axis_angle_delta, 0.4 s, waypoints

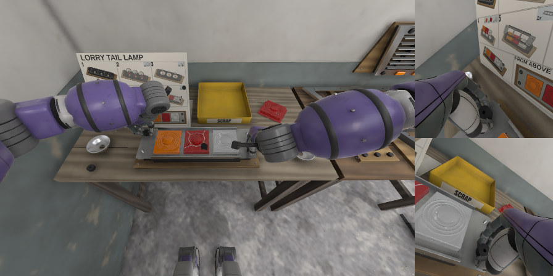R 390 -155 57, -1 -1 -100, 98 -21 -1, 18, tips 14 30 124, 24 62 125, 6 64 124, -10 43 56. L 468 237 56, 1 -1 -100, -20 -98 1, 18, tips 13 -29 124, 24 -62 125, 5 -62 124, -10 -43 56. Base. Head 0 54. Camera 112 -1 512, 58 0 -81, 0 -100 0

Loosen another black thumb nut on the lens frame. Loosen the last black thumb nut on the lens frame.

right position: 0.1 0.1 0.1; rotation: 0.02 -0.01 1.00 41.2; gripper: 0.4; thumb: 0.3 2.0 -0.7; index: -0.2 -1.1 -0.3; middle: 0.0 -1.0 -0.4; ring: 0.0 0.0 0.0
left position: 0.0 -0.1 0.0; rotation: 0.00 0.04 1.00 41.5; gripper: 0.3; thumb: 0.4 -2.1 -0.7; index: -0.2 1.0 -0.3; middle: 0.0 0.7 -0.3; ring: 0.0 -0.1 -0.1
base: 0.0 0.0 0.0
head: 0.0 -0.2
